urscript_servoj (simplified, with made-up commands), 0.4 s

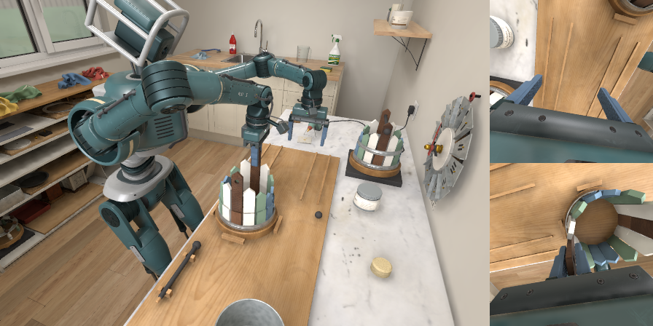R joints 124 10 -114 97 122 -71 75, 406 9 1049, 1 0 -100, 0 -100 0, 15. L joints 107 37 -101 83 104 -92 -45, 525 203 1057, 0 0 -100, -100 0 0, 104. Torso joints 401. Base. Camera 637 -705 1501, -30 80 -53, 93 36 2
right: servoj([2.1607, 0.1727, -1.9899, 1.6918, 2.1369, -1.2474, 1.3007])
right: rq_move(221)
left: servoj([1.8753, 0.6470, -1.7567, 1.4466, 1.8104, -1.5988, -0.7869])
left: rq_move(14)
set_torso([0.401])
set_base([0.000, 0.000, 0.0000])

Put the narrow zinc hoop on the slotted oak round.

right: servoj([2.1926, 0.1792, -1.9660, 1.6726, 2.1709, -1.2899, 1.2833])
right: rq_move(200)
left: servoj([1.8760, 0.6478, -1.7565, 1.4481, 1.8107, -1.5993, -0.7860])
